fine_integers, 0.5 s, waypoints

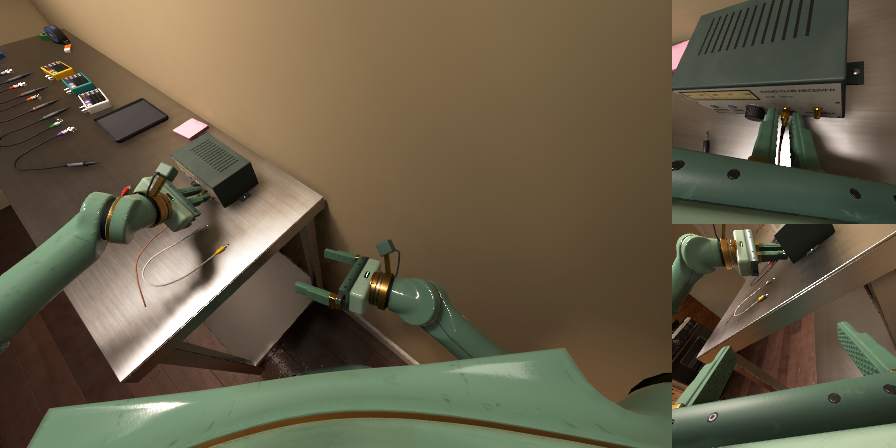R 343 12 873, 46 87 -19, 75 -50 -43, 110. L 558 283 890, 75 -24 -62, -61 -61 -51, 14. Head -6 57. Camera 142 -7 1344, 55 -5 -83, -10 -100 0
34315,1222,87276,-18224,-5903,-11330,11000,55801,28316,88999,-23505,12903,-12792,1363,-999,9880

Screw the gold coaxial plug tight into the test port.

34334,1196,87255,-18228,-5898,-11330,11000,55842,28451,88713,-26876,12726,-12534,1363,-997,9880
